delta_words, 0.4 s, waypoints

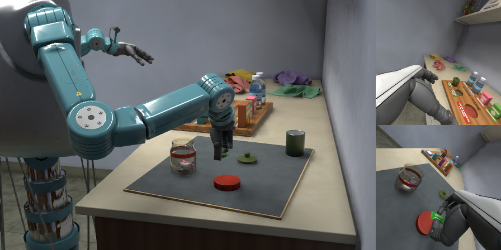R 80 392 1032, 1 100 0, 36 0 93, 8, tips 18 31 106, 18 62 108, 6 45 63. L -177 237 1769, 80 57 -17, -21 0 -98, 96, tips 15 12 123, 21 -106 124, 4 -106 125. Base. Camera 484, -1 28 96, 100 2 0

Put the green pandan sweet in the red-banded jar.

R left 64 up 23 away 74 ccw 5 tipleft 1 close 8t499502499i501495498m500500500 L right 0
